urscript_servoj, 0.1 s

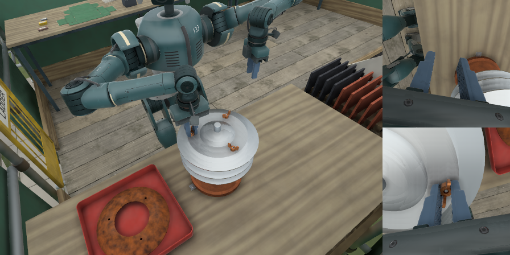R joints 102 44 -90 107 -79 95 -109, 432 -174 273, 1 0 -100, -13 -99 0, 14. L joints 123 50 -101 123 -65 90 144, 345 170 317, 1 -2 -100, 95 -30 1, 32. Torso joints 383. Base. Camera 871 -412 829, -60 33 -73, 54 84 -7
servoj([1.7837, 0.7754, -1.5702, 1.8712, -1.3853, 1.6653, -1.9038]) # right
rq_move(223) # right
servoj([2.1472, 0.8675, -1.7630, 2.1526, -1.1276, 1.5659, 2.5176]) # left
rq_move(181) # left
set_torso([0.383])
set_base([0.000, 0.000, 0.0000])

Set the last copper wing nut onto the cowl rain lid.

servoj([1.8075, 0.7744, -1.6010, 1.8723, -1.3743, 1.6483, -1.6178]) # right
rq_move(255) # right
servoj([2.1476, 0.8673, -1.7626, 2.1514, -1.1266, 1.5668, 2.5169]) # left
